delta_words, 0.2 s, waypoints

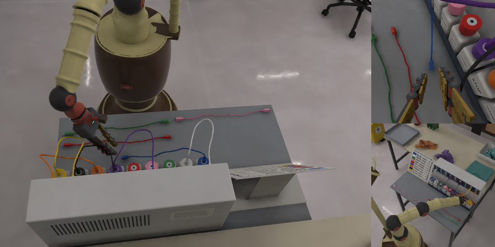R -189 1101 639, 46 88 -9, -18 -1 -98, 27. Base. Camera 1904, 7 82 57, 100 -8 0

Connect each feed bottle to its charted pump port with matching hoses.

R right 17 down 13 near 1 tipright 2 B500500500
